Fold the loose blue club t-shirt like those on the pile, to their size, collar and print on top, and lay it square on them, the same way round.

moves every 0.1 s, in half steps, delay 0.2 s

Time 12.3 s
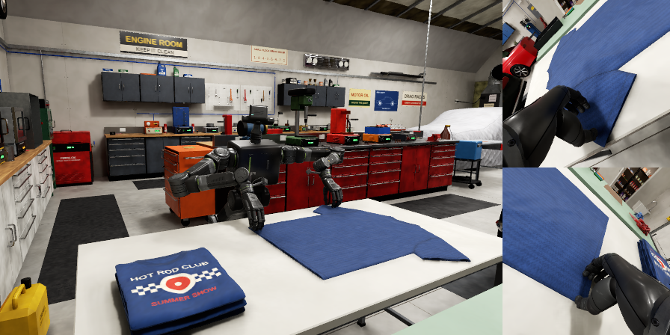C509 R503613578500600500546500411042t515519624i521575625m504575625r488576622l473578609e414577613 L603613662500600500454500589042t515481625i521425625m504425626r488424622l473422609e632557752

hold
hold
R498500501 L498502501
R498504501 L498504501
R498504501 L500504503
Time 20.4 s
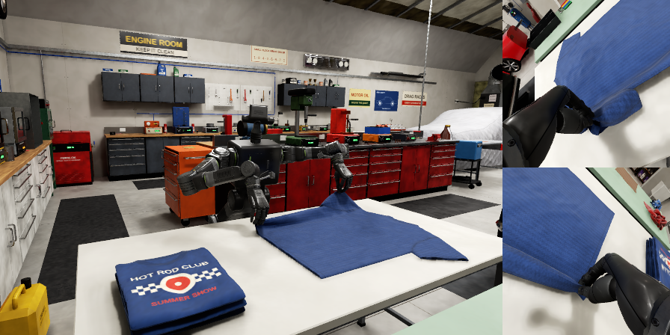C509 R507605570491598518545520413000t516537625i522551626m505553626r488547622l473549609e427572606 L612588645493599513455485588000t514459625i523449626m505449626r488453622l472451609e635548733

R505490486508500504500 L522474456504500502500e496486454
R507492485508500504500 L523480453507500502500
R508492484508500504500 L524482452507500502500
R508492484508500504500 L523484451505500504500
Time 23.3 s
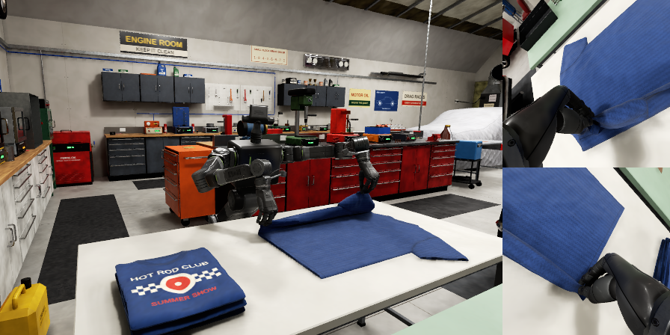C509 R513602560482592535543540419000t516537625i522551626m505552626r488547622l473549609e445567601 L629582612489597522456475586000t514458625i523449626m505449626r488453622l472451609e627543700

R506504488505500504500 L522520459
R505504486505500504500 L520522463
R504504489505500504500 L517526465
R504506489507500502500 L516528468
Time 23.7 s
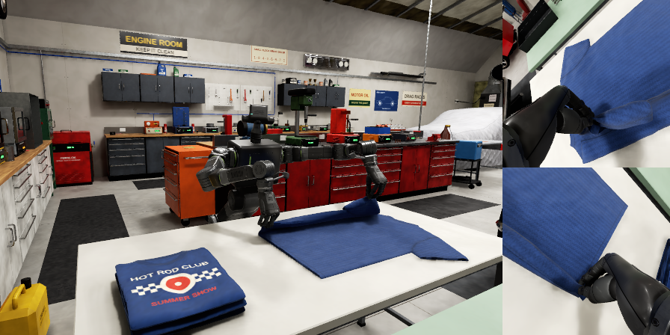C509 R514603556479589540541545421000t516537625i522551626m505552626r488547622l473549609e452565601 L635587602489597522456475586000t514458625i523449626m505449626r488453622l472451609e622546689

R504508492508500504500 L516530471
R504506492506500505500 L514532475
R502506493505500504500 L512534479
R501506494505500504500 L511536482
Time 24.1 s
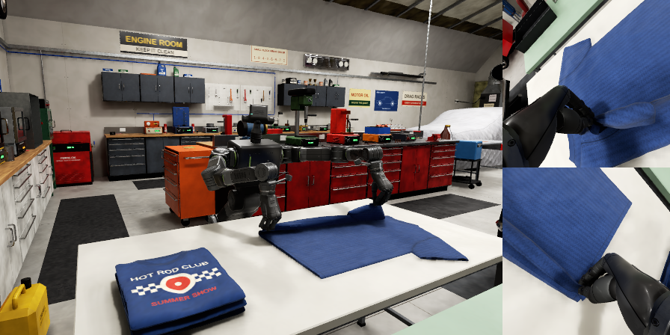C509 R515605554477586545540551424000t516537625i522551626m505552625r488547622l473549609e457564600 L639593595489597522456475586000t514458625i523449626m505449626r488453622l472451609e616549681

R502508496507500502500 L509538486
R500510497507500502500 L504540489
R499510498505500504500 L504540495
R500508500505500504500 L502536499
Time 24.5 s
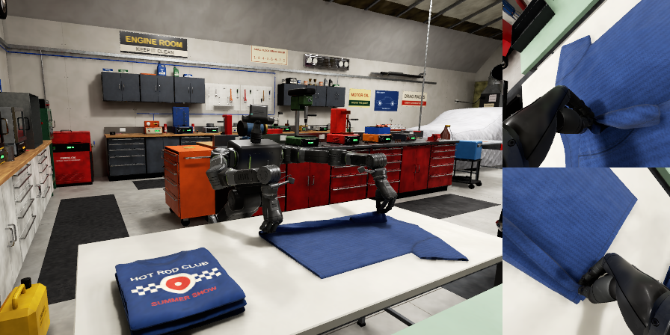C509 R516607553475584549539555426000t516537625i522551626m505552625r488547622l473549609e462563601 L641602591489597522456475586000t514458625i523449626m505449626r488453622l472451609e612553676

L501522502
R500500503
R497498502 L497498502
hold
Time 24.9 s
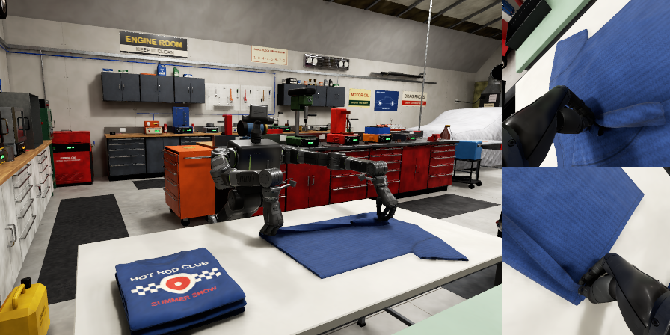C509 R516609552473582551538558428000t516538625i522551626m505552625r488547622l473549609e465563601 L642608590489597522456475586000t514458625i523449626m505449626r488453622l472451609e611555675

hold
hold
hold
L496496505
hold
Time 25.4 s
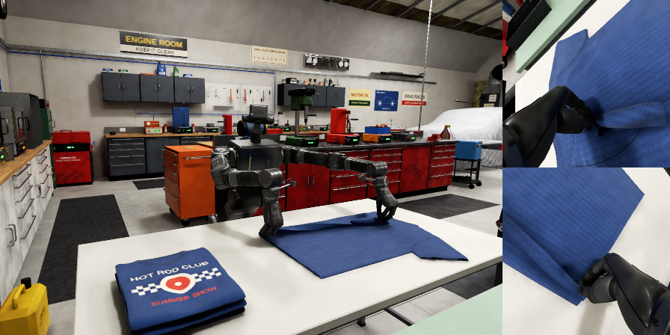C509 R516609552473582551538558428000t516538625i522551626m505552625r488547622l473549609e465563601 L642608590489597522456475586000t514458625i523449626m505449626r488453622l472451609e611555675

hold
L498498504
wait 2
R500498497496500498500 L500500503
R502500493491500494500 L500502500497500500500
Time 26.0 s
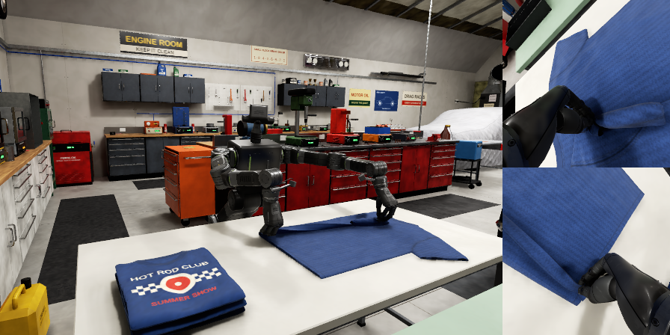C509 R516609552473582551538558428000t516538625i522551626m505552625r488547622l473549609e465563601 L642608590489597522456476586000t514458625i523449626m505449626r488453622l472451609e612556675

R504502489487500492500 L499502498494500499500
R506502488484500492500 L500502500493500498500
R507502490484500492500 L500502500495500496500
R504500492487500492500 L500504500496498498500
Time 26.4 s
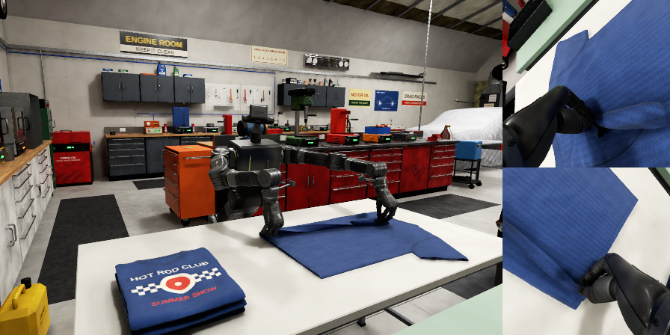C509 R517609550477586546540551424000t516538625i522551626m505552625r488547622l473549609e463564601 L642609589490597520456478587000t514458625i523449626m505449626r488453622l472451609e612556676

R502498496492500496500
hold
hold
hold
